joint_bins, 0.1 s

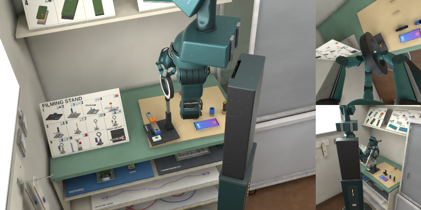R joints 68 20 138 43 -104 163, 319 -305 391, 32 -11 -94, -89 30 -34, 15, tips 0 -12 149, 22 12 150, -9 5 147. Torso joints 830. Base. Camera -245 1002 1375, 33 -70 -64, -93 -37 -7

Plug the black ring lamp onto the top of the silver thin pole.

128 130 129 128 126 130 19 128 128 128 128 128 128 128 128 128 128 128 128 128
